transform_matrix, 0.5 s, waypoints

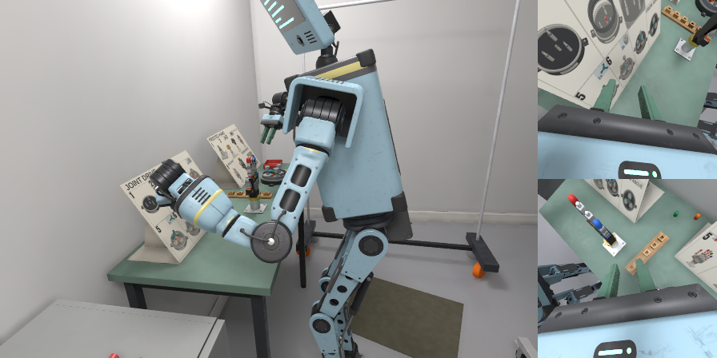R 363 -242 1059, 26 53 -80, 88 -47 -3, 30. L 457 298 971, 32 -63 -71, -89 -46 0, 41. Base. Camera -102 1049 1354, 32 -89 -33, -95 -31 -7
right matrix: 0.396 0.880 0.260 0.363 0.701 -0.473 0.534 -0.242 0.594 -0.029 -0.804 1.059; gripper: 0.030
left matrix: 0.328 -0.888 0.323 0.457 -0.629 -0.461 -0.626 0.298 0.704 0.002 -0.710 0.971; gripper: 0.041
base: 0.000 0.000 0.000

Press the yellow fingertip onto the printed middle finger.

right matrix: 0.692 0.499 0.521 0.361 0.407 -0.867 0.288 -0.406 0.596 0.013 -0.803 0.979
left matrix: 0.329 -0.888 0.322 0.457 -0.630 -0.461 -0.625 0.298 0.703 0.003 -0.711 0.971
